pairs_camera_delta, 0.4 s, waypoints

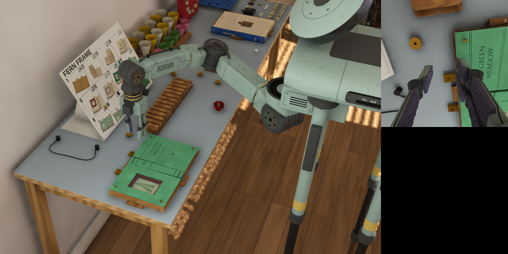R -197 12 1785, -1 78 63, 87 31 -37, 38. Base. Camera 1220, 1 -77 -63

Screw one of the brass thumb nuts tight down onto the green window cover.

position x=-28 y=-26 z=+45 rotation rx=+0.5 ry=-22.3 rz=-18.0
